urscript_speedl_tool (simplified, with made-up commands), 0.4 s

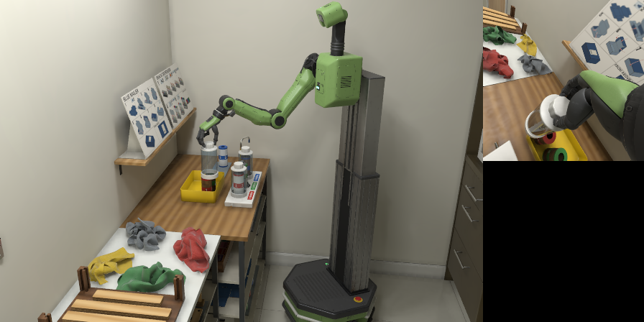R -167 801 2273, -1 100 0, -92 -1 -38, 40, tips 15 17 124, 24 72 125, 6 72 125, -10 42 57. Base. Camera 1141, 0 37 93, 100 1 0

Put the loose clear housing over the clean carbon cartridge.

speedl(in_tool([-0.181, -0.165, -0.081, -0.01, 0.00, 0.64]), a=5)
rq_move(187)
set_thumb([0.000, 0.000, 0.000])
set_index([0.000, 0.000, 0.000])
set_middle([0.000, 0.000, 0.000])
set_ring([0.000, 0.003, -0.003])
set_base([0.000, 0.000, 0.000])
